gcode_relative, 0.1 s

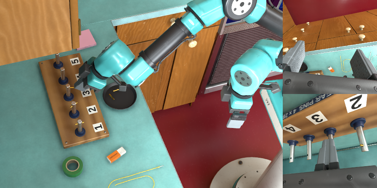R 862 -187 80, 57 -6 -82, 11 99 0, 0. L 447 39 206, 0 0 -100, 22 98 0, 94. Camera 934 668 1301, -18 -54 -82, -98 19 8

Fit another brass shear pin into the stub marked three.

T1 G91 G1 X-5.5 Y0.3 Z-1.4
T2 G91 G1 X0.0 Y-0.1 Z0.0
